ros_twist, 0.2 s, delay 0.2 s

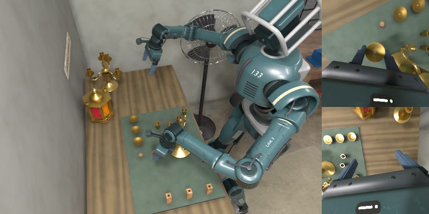R 496 -338 282, 33 -8 -94, 9 -99 11, 110. L 548 113 125, 29 -23 -93, -64 -77 0, 52. Base. Camera 652 745 1081, -14 -69 -72, -97 23 -3

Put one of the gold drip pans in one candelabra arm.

right_twist: {linear: {x: 0.000, y: 0.000, z: 0.000}, angular: {x: 0.00, y: 0.00, z: 0.00}}
right_gripper: {position: 0.110}
left_twist: {linear: {x: -0.176, y: 0.022, z: 0.103}, angular: {x: -0.04, y: -0.05, z: 0.64}}
left_gripper: {position: 0.048}
cmd_vel: {linear: {x: 0.000, y: 0.000}, angular: {z: 0.00}}
